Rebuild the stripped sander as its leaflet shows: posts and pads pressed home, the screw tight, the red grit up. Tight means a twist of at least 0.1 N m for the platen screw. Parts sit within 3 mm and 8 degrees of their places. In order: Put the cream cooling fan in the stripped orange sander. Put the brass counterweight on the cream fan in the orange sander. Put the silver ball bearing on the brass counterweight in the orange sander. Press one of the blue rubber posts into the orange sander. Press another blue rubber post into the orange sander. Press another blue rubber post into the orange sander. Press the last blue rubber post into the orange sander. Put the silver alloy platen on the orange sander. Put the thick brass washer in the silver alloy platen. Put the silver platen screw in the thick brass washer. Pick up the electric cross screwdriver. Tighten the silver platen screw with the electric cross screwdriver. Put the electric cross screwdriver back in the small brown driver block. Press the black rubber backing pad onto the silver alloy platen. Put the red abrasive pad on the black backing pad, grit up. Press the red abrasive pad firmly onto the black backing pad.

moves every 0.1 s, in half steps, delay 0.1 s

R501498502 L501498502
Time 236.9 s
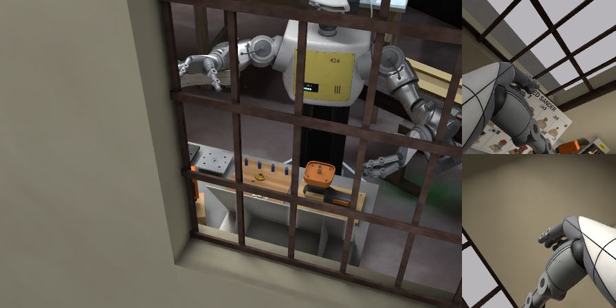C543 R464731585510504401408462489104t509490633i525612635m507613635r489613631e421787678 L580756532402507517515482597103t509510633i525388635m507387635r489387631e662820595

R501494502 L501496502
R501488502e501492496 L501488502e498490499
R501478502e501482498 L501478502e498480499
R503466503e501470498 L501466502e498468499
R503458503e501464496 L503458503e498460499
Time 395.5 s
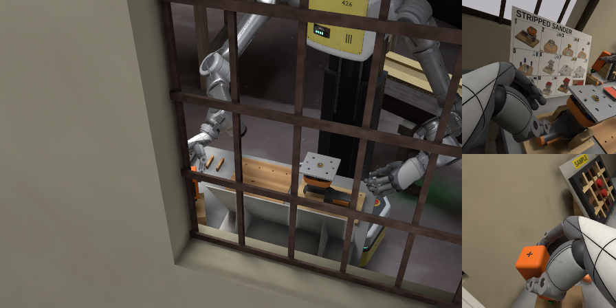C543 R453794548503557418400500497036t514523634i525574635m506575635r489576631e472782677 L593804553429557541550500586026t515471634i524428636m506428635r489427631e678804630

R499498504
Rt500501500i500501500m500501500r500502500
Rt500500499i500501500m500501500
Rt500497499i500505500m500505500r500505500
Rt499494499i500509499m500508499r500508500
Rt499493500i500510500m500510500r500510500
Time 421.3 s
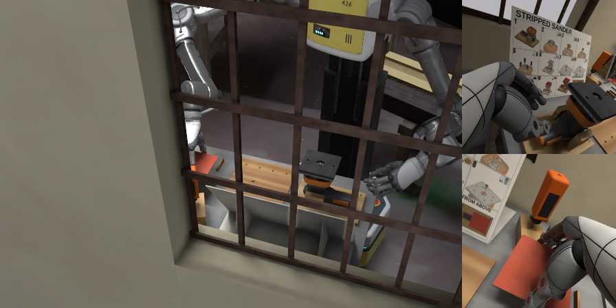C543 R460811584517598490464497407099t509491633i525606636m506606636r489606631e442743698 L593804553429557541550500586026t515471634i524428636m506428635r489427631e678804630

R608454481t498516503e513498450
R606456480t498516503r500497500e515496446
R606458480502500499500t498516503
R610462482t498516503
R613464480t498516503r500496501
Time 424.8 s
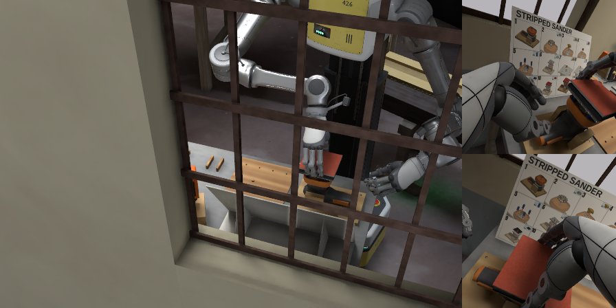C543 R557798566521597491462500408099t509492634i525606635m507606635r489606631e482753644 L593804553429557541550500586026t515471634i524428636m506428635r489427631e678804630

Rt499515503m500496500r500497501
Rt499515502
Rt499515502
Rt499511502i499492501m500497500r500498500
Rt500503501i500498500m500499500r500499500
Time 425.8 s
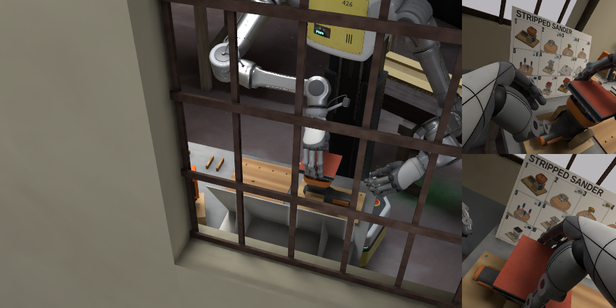C543 R557799566521597491462500408102t509490633i526608635m506608635r489608631e482754645 L594804553429557541550500586026t515471634i524428636m506428635r489427631e678804630

Rt499492496i500508497m500508498r500509498
Rt499494497i500509497m500510498r500510497
Rt500497498i499507497m500507498
R499496504t500501501
R499484504t500502501
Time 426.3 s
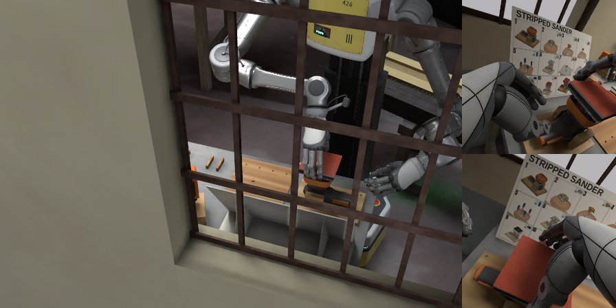C543 R557799566521597491462500408104t508483629i525617632m506618633r489618629e482754645 L594804553429557541550500586026t515471634i524428636m506428635r489427631e678804630

R499470502
R501466502
R503470503
R501482502
R501492502
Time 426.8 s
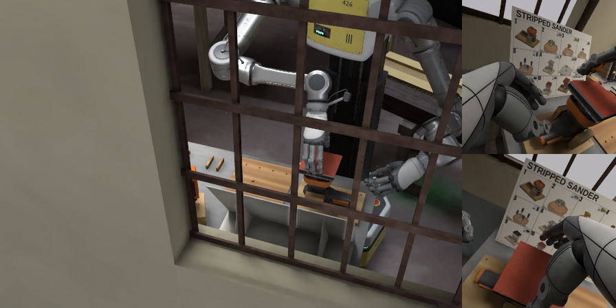C543 R557793566521597491462500408104t508485630i525618632m506618633r489619628e481751644 L594804553429557541550500586026t515471634i524428636m506428635r489427631e678804630

hold
Rt500501501i500498501m500498501r500498501
R499498502t501505503i500494503m500494503r500494503
Rt501508503i500491503m500491502r500491503
Rt501510503i500489503m500489502r500490502
Rt502511501i500490501m500489500r500489500
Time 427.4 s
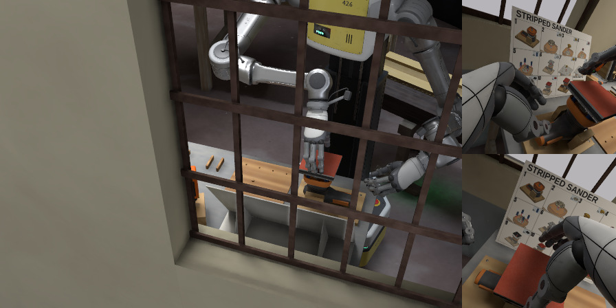C543 R557792566521597491462500408104t509489632i525613634m506613635r489613631e482750643 L594804553429557541550500586026t515471634i524428636m506428635r489427631e678804630

Rt501507500i500491500m500489500r500489500
Ri500491500m500489500r500489500
Rt500502500i500491500m500489500r500490500
Rt501505500i500495500m500495500r500495500
Rt501508500i500496500m500495500r500495500
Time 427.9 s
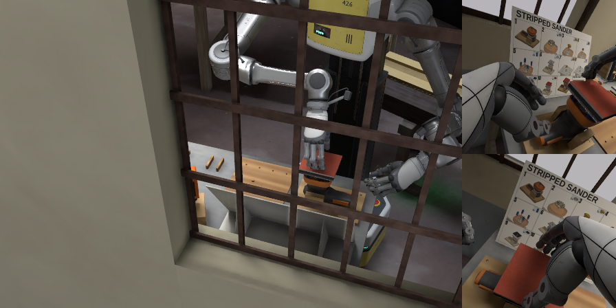C543 R557792566521597491462500408080t510500633i525597636m506595635r489596631e482750643 L594804553429557541550500586026t515471634i524428636m506428635r489427631e678804630

Rt502510500i500495500
Rt500503500i500497500m500498500
Rt500507501i500494500m500497500
Rt500503500i500499500m500499500
Rt500504500i500499500
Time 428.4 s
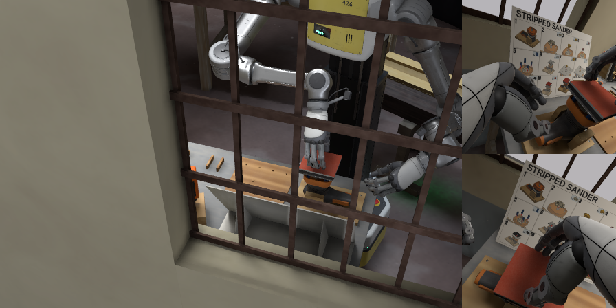C543 R557792566521597491462500408065t512509634i524590635m506590635r489591631e482750643 L594804553429557541550500586026t515471634i524428636m506428635r489427631e678804630

Rt500501500
hold
R499504504e501498498
R499512504e500502500
R499514502e502504501
R501512502
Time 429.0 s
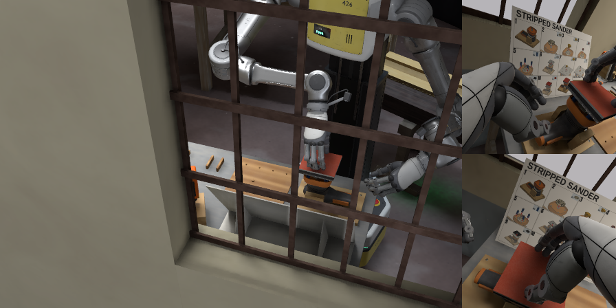C543 R557794566521597491462500408061t512512634i524589635m506589635r489591631e481750643 L594804553429557541550500586026t515471634i524428636m506428635r489427631e678804630

R501510504
R501514504m501501501
Rr499499500
Rm500502501
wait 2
R501500502r499499501
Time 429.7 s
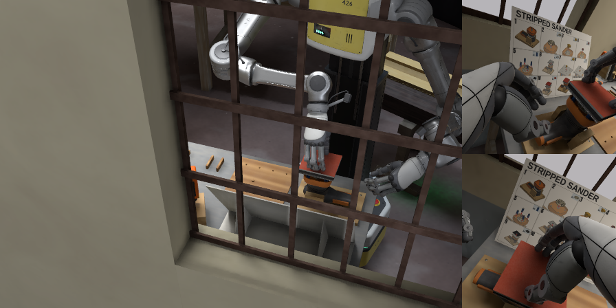C543 R557795566520597490462498408061t512512634i524589635m506589634r489591631e482751643 L594804553429557541550500586026t515471634i524428636m506428635r489427631e678804630

R499484504
R499460504m501502502
R491440508499500496500t500498500i500502500m500502500r500501500
R468442528494500486500t499495500i500506500m500504500r500506500e453486531
R442452547489500476500t499491500i500509500m500507499r500509500e420506570
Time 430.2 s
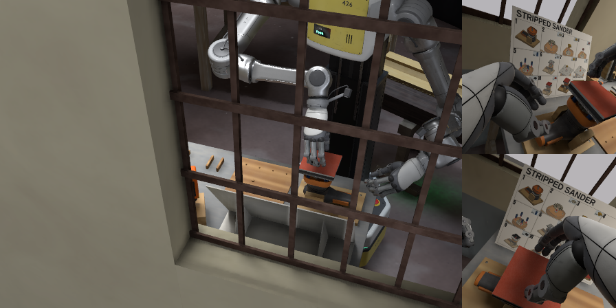C543 R557788566521597491462500408062t512512634i524589635m507591636r488590632e480748643 L594804552429557541550500586026t515471634i524428636m506428635r489427631e678804630

R422466557489498469500t498490500i500511500m500510500r500511500
R417476558487498467500t498489500i500511500m500511500r500511499
R417482558487498467500t498489500i500510500m500511500r500511499
R421484559487498467500
R424484558487498467500e439520632
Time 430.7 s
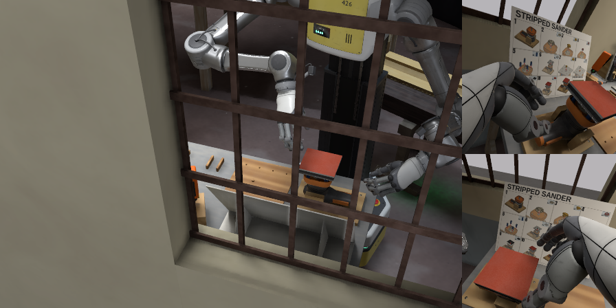C543 R539779578545587482462500407093t510497634i525606636m507605636r488606631e459754667 L593804553429557541550500586026t515471634i524428636m506428635r489427631e678804630

R427484553489498469500
R438488544489498474500
R456492533493498481500
R478496518497500491500
R494496506499500496500
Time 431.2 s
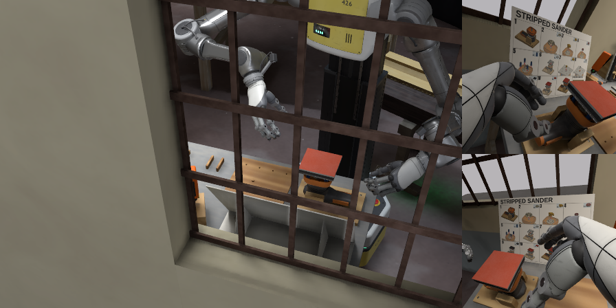C543 R525775589564573475464500407099t509493634i525608636m507609636r488610631e447757695 L593804553429557541550500586026t515471634i524428636m506428635r489427631e678804630

hold
hold
hold
R499500504
hold
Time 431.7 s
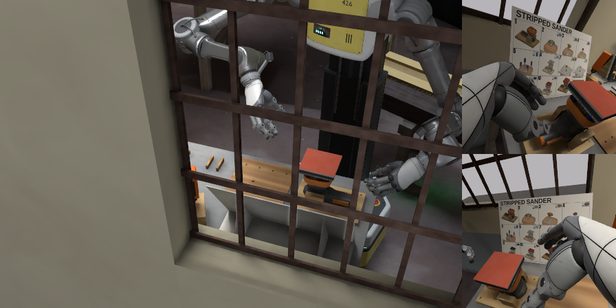C543 R523775590566571475464501407099t509493634i525608636m507609636r488610631e447757697 L593804553429557541550500586026t515471634i524428636m506428635r489427631e678804630

hold
hold
hold
hold
hold
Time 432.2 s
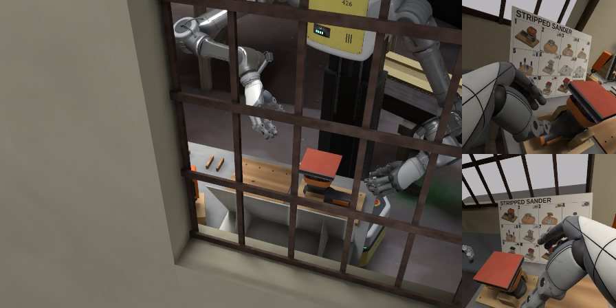C543 R523775590566571475464501407099t509493634i525608636m507609636r488610631e447757697 L593804553429557541550500586026t515471634i524428636m506428635r489427631e678804630

hold
hold
hold
hold
hold
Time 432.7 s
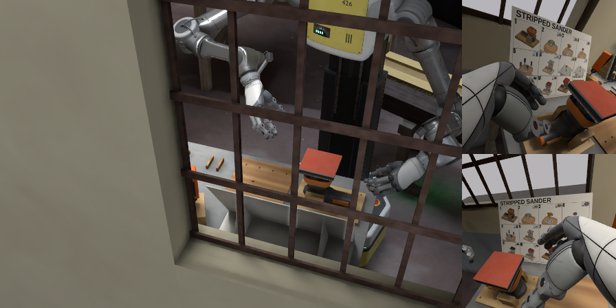C543 R523775590566571475464501407099t509493634i525608636m507609636r488610631e447757697 L593804553429557541550500586026t515471634i524428636m506428635r489427631e678804630

done
